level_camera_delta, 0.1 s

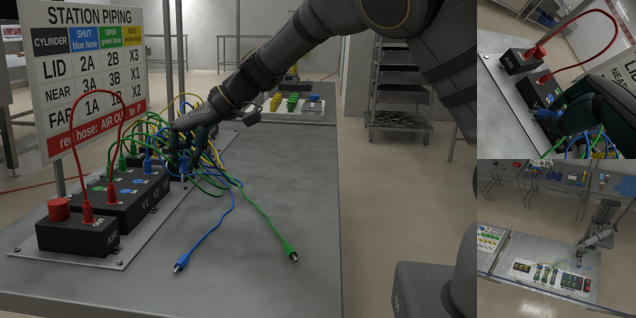R -97 243 714, -18 98 9, -98 -18 -5, 3, tips 13 29 105, 14 50 106, 5 38 53. Base. Camera 357, 0 31 95, 100 0 0

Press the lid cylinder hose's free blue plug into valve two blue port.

R484491506518490498497t502512497i501489497m500500500
